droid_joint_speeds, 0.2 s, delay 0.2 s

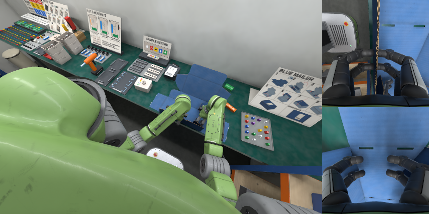R joints -13 -10 47 65 144 116 -25, 501 -86 18, 11 7 -99, -99 1 -11, 48, tips 18 -32 131, 18 32 130, -18 32 130, -18 -32 130. L joints -25 -22 42 90 46 -133 -107, 402 57 43, 11 0 -99, 99 -1 11, 0, tips 18 5 128, 18 -10 127, -18 -9 128, -18 5 130. Torso joints 733. Base. Camera 86 30 761, 42 22 -88, 46 -89 0

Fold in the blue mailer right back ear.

[0.31, -0.32, 0.30, 0.18, -0.09, 0.36, -0.52, 0.62, 0.000, 0.000, 0.000, 0.000, 0.000, 0.000, 0.000, 0.000, 0.000, 0.000, 0.000, 0.000, 0.00, 0.00, 0.00, 0.00, 0.00, 0.00, 0.00, 1.00, 0.000, 0.000, 0.000, 0.000, 0.000, 0.000, 0.000, 0.000, 0.000, 0.000, 0.000, 0.000, 0.000, 0.000, 0.000, 0.00]
